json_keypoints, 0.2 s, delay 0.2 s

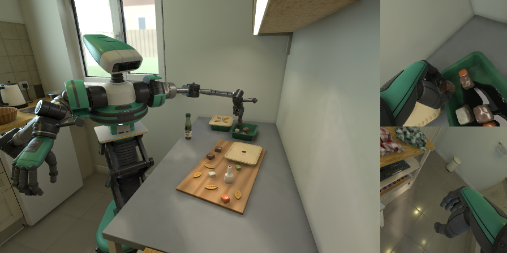R 520 -349 177, 0 -1 -100, 78 -63 0, 40, tips 15 19 124, 21 74 125, 4 74 126, -12 75 122, -27 77 109. L 268 735 92, 0 0 -100, 58 -81 0, 11, tips 15 -29 124, 16 -65 125, 7 -45 64, -10 -42 57, -22 -41 52. Base. Camera 1139 -246 540, -78 51 -36, 55 84 0
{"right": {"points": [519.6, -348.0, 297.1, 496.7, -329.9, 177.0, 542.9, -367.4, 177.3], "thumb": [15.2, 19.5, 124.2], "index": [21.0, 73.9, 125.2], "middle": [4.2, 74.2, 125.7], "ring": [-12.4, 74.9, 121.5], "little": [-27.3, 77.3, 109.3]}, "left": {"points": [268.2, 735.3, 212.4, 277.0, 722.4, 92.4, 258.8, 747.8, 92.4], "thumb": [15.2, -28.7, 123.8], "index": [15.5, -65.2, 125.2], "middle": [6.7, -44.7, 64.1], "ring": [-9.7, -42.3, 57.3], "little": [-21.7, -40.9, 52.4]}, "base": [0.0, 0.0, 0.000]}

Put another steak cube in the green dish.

{"right": {"points": [520.1, -348.3, 296.9, 497.0, -330.1, 176.7, 543.5, -367.8, 177.0], "thumb": [14.7, 18.8, 124.4], "index": [20.9, 74.3, 126.0], "middle": [4.2, 74.1, 125.7], "ring": [-12.4, 75.2, 121.5], "little": [-27.6, 77.3, 109.3]}, "left": {"points": [260.0, 743.6, 212.5, 265.4, 735.8, 92.5, 253.6, 751.9, 92.6], "thumb": [15.5, -34.0, 123.0], "index": [16.3, -59.3, 123.9], "middle": [6.7, -44.7, 64.0], "ring": [-9.8, -42.5, 57.1], "little": [-21.4, -41.0, 52.4]}, "base": [0.0, 0.0, -0.001]}
